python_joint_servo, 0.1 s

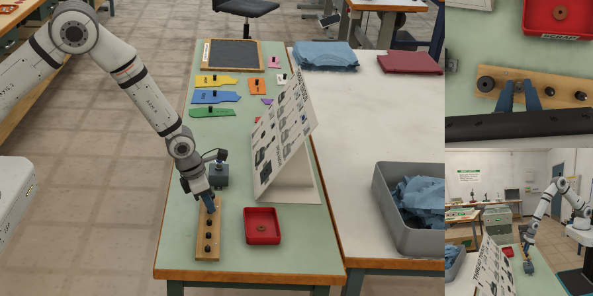R joints -13 44 105 0 9 0, 654 133 35, 35 8 -93, 22 -97 0, 16. Torso joints 514. Base. Camera 682 -992 877, 0 86 -50, 100 2 3
arm.servo_j([-0.221, 0.775, 1.834, -0.008, 0.161, 0.001])
arm.gripper.move(0.016)
torso.move(0.514)
base.move(0.000, 0.000, 0.000)

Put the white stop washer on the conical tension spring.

arm.servo_j([-0.219, 0.771, 1.834, 0.014, 0.166, -0.030])
arm.gripper.move(0.012)
